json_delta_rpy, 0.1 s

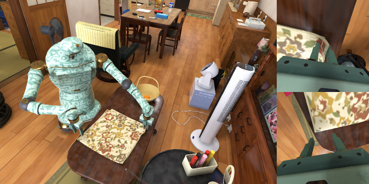R 654 -72 574, 10 8 -99, 78 62 13, 56. L 732 455 490, 3 2 -100, 79 62 3, 22. Camera 1501 -81 1598, -69 38 -62, 42 90 9

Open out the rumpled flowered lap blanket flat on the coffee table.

{"left": {"position": {"x": -4.5, "y": -0.6, "z": 10.0}, "rotation": {"roll": -0.1, "pitch": 0.2, "yaw": 0.0}}}
